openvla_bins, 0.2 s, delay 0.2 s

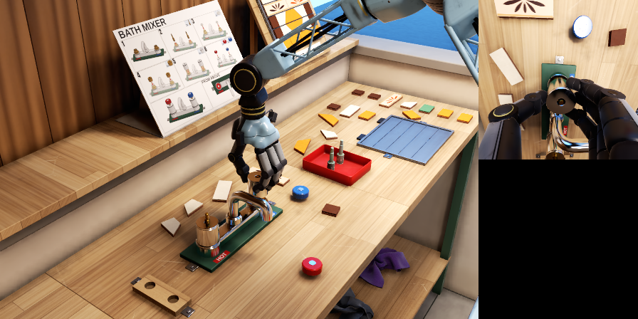R 43 48 1354, 5 88 46, 80 24 -55, 45, tips 0 -31 175, 30 22 176, 0 38 179, -30 22 176. Camera 820, -2 -87 -49

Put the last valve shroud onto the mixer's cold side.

128 131 129 128 128 128 50 128 128 128 128 128 128 128 128 128 128 128 128
